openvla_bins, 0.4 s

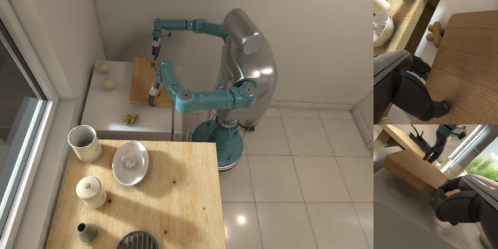R -216 -456 1694, -16 85 49, -9 49 -87, 0, tips 32 78 95, 26 95 124, 5 40 64. L -181 -162 1474, 0 39 92, 48 -81 34, 61, tips 15 -26 123, 16 -106 123, 2 -99 126. Camera 2086, 11 -54 -84

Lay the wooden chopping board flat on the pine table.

129 130 125 128 128 128 0 128 128 128 129 128 128 128 128 128 129 130 125 128 128 128 174 127 144 129 129 118 128 128 123 129
